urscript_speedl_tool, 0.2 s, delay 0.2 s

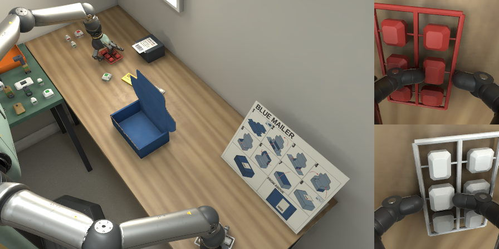R 86 1183 340, 6 99 12, 46 -13 88, 30, tips 0 -23 129, 23 86 141, 0 24 130, -23 86 141. L -433 1182 1342, 11 99 9, -74 14 -66, 27, tips 0 25 129, 23 -88 140, 0 -19 131, -23 -80 144. Base. Camera 1200, 0 80 60, 100 0 0

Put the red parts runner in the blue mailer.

speedl(in_tool([0.001, 0.026, -0.186, 0.00, 0.00, 0.00]), a=5) # right
rq_move(225) # right
set_thumb([0.000, 0.005, -0.002]) # right
set_index([0.000, -0.006, 0.003]) # right
set_middle([0.000, -0.013, -0.006]) # right
set_ring([0.000, -0.006, 0.003]) # right
speedl(in_tool([0.002, -0.027, -0.190, 0.00, 0.00, 0.00]), a=5) # left
rq_move(230) # left
set_thumb([0.000, 0.000, 0.000]) # left
set_index([0.000, 0.000, 0.000]) # left
set_middle([0.000, 0.000, 0.000]) # left
set_ring([0.000, 0.000, 0.000]) # left
set_base([0.000, 0.000, 0.00])
